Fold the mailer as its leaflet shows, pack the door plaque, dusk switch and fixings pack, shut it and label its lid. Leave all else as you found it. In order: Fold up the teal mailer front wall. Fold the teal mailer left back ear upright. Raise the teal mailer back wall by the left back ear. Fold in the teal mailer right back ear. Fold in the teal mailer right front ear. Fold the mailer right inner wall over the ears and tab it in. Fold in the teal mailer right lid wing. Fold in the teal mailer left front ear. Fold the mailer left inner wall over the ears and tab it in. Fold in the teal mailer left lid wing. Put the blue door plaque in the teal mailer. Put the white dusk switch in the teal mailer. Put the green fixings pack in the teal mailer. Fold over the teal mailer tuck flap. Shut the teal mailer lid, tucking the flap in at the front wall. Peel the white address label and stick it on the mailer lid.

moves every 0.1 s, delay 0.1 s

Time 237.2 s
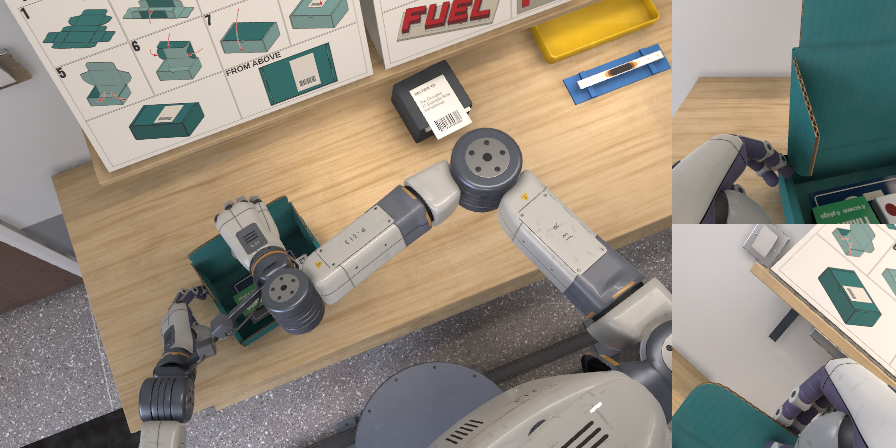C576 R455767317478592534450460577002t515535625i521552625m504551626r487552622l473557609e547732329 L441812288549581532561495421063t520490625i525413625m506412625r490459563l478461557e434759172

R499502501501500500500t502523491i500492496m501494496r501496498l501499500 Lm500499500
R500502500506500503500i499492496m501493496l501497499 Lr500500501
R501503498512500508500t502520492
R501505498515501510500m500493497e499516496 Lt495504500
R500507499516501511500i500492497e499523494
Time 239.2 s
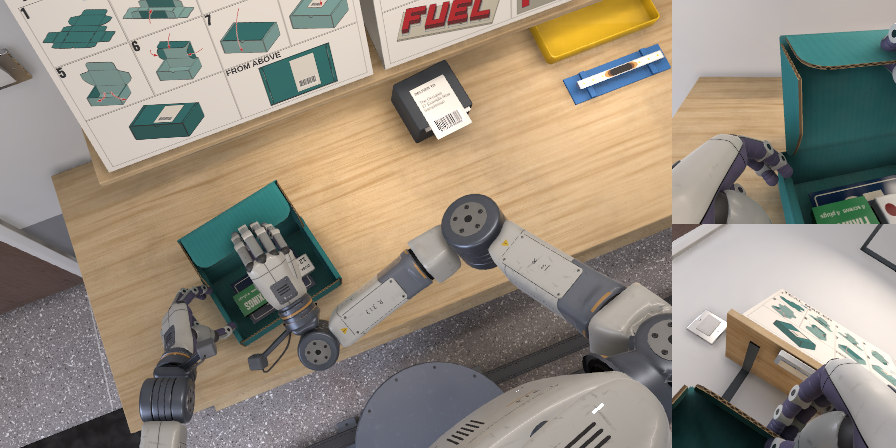C576 R455782316448528580485404524000t515538624i521551624m505552626r488551621l473554609e551769314 L441812288549581532561495421064t520491625i525413625m506411625r490460565l478461558e434759172

R498521502507500504500e503519484
R498517502e503514488
R498512502e503508494
R499503501493500496500e507505501
R500496499489500493500t503519493m500488494e513507505
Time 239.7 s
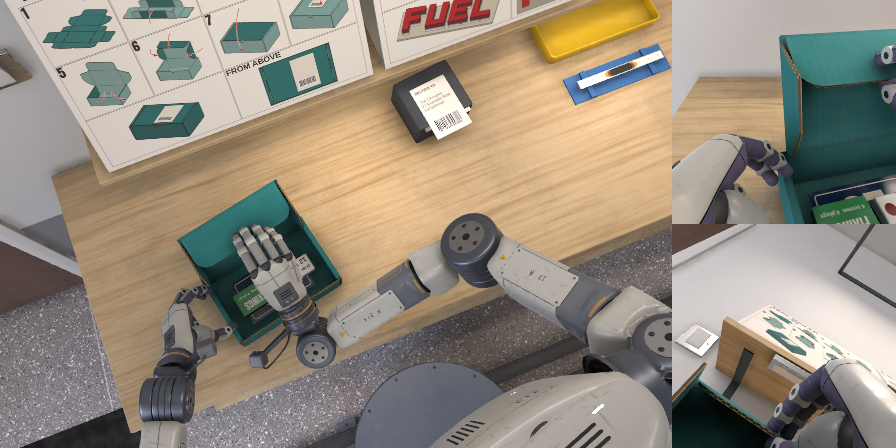C576 R455786316447515583492401512001t516538624i521554625m505555627r487553622l473554609e552775309 L441812288549581532561495421064t520491625i525413625m506411625r490460565l478461558e434759172

R501492497488500492500e515510504
R502491496489500493500m500486493e514512500
R503490495490500494500e513512497
R503491495492500495500e509508498
R501495497495500497500
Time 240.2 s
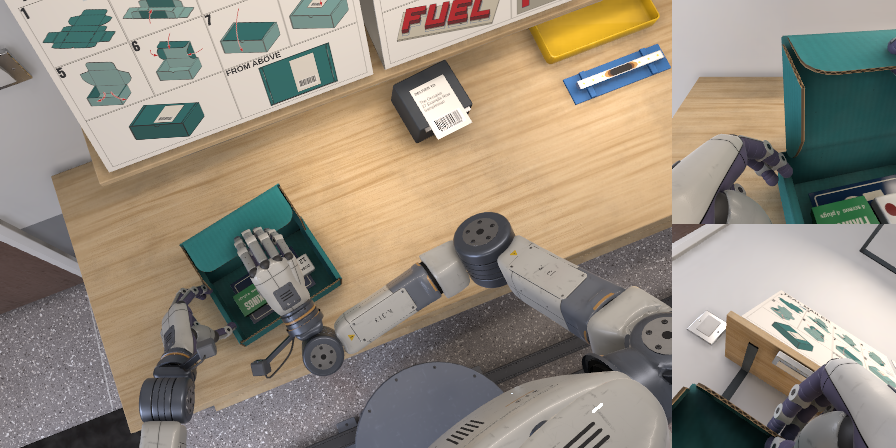C576 R457781313449532580483405527000t516538624i521552625m504553626r488552622l473554609e558779310 L441812288549581532561495421064t520491625i525413625m506411625r490460565l478461558e434759172

R499500501497500498500
hold
hold
R500503500498500499500t502514495i499493497m501492496r500498499
R501502497t501505499i500498499m500497499r500499500
